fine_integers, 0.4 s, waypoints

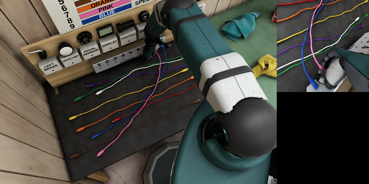R 409 -491 56, -20 -65 -74, 48 59 -65, 1, tips 18 34 107, 21 54 108, 6 46 62. Base. Camera 188 181 990, 21 -39 -90, -92 -39 -4
40904,-49128,5611,-8560,-27963,11401,136,1815,3365,10654,2110,5431,10816,618,4571,6247,0,0,0

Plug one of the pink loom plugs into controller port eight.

41364,-49466,6051,-8788,-27984,11460,0,1928,4667,9947,2307,3762,9531,620,4568,6257,20,-1,0
